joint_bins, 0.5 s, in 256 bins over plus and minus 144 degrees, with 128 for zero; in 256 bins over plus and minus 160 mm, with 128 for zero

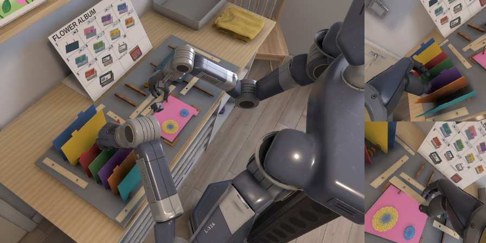R joints -12 39 -18 82 -1 -96 28, 541 -25 97, -18 0 -98, 98 0 -18, 18, tips 15 29 125, 24 64 125, 6 62 125, -10 42 57, -22 42 52. L joints 66 65 -73 110 50 -82 33, 499 272 187, 0 0 -100, -100 1 0, 16, tips 15 -31 124, 23 -63 126, 6 -63 125, -10 -40 66, -22 -39 59. Torso joints 601. Base. Camera 161 547 941, 24 -51 -83, -85 -53 7

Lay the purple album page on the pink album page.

129 126 128 129 129 131 125 10 128 128 128 128 128 128 128 128 128 128 128 128 128 128 128 129 124 125 127 124 131 127 45 128 128 128 128 128 128 128 128 128 128 128 128 128 128 128 128 128 128 128
